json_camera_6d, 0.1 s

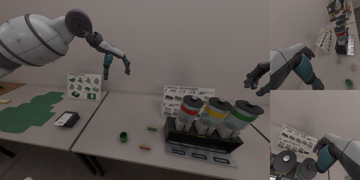R 536 -8 400, -4 84 55, 34 -51 79, 42, tips 22 27 153, 30 89 154, 6 89 154. L -97 -88 496, -1 83 56, -82 31 -47, 110, tips 21 7 153, 30 -123 155, 6 -123 155. Base. Camera 686, 0 -83 -56
{"right": {"position": [0.536, -0.008, 0.400], "rotation": [-0.941, -0.216, 0.261, 0.337, -0.506, 0.794], "gripper": 0.042, "thumb": [0.022, 0.027, 0.153], "index": [0.030, 0.089, 0.154], "middle": [0.006, 0.089, 0.154]}, "left": {"position": [-0.097, -0.088, 0.496], "rotation": [0.566, 0.468, -0.678, -0.824, 0.310, -0.474], "gripper": 0.110, "thumb": [0.021, 0.007, 0.153], "index": [0.030, -0.123, 0.155], "middle": [0.006, -0.123, 0.155]}, "base": [0.000, 0.000, 0.000]}

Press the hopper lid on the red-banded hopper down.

{"right": {"position": [0.528, -0.019, 0.407], "rotation": [-0.868, -0.298, 0.397, 0.495, -0.468, 0.732], "gripper": 0.042, "thumb": [0.022, 0.027, 0.153], "index": [0.030, 0.089, 0.154], "middle": [0.006, 0.089, 0.154]}, "left": {"position": [-0.097, -0.089, 0.495], "rotation": [0.566, 0.469, -0.678, -0.824, 0.311, -0.473], "gripper": 0.110, "thumb": [0.021, 0.008, 0.153], "index": [0.030, -0.122, 0.155], "middle": [0.006, -0.122, 0.154]}, "base": [0.000, 0.000, 0.000]}
